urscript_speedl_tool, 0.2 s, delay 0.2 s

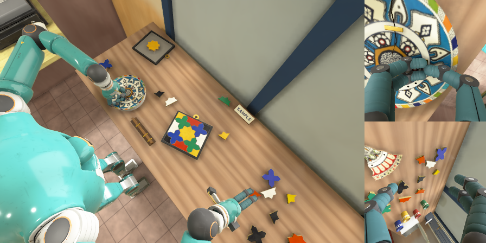R 187 640 -84, 65 76 8, 57 -55 61, 96, tips 0 -59 145, 12 58 146, -12 51 146. L -349 786 394, 1 100 -1, -52 0 -85, 0, tips 0 7 129, 12 -6 130, -12 -5 130. Base. Camera 1636, -2 94 33, 100 3 0

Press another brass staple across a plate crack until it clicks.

speedl(in_tool([0.000, 0.000, 0.000, 0.00, 0.00, 0.00]), a=5) # right
rq_move(61) # right
set_thumb([0.000, 0.000, 0.000]) # right
set_index([0.000, 0.000, 0.000]) # right
set_middle([0.000, 0.000, 0.000]) # right
speedl(in_tool([-0.003, 0.001, 0.032, 0.00, 0.00, 0.00]), a=5) # left
rq_move(255) # left
set_thumb([0.000, 0.000, 0.000]) # left
set_index([0.000, 0.000, 0.000]) # left
set_middle([0.000, 0.000, 0.000]) # left
set_base([0.000, 0.000, 0.00])
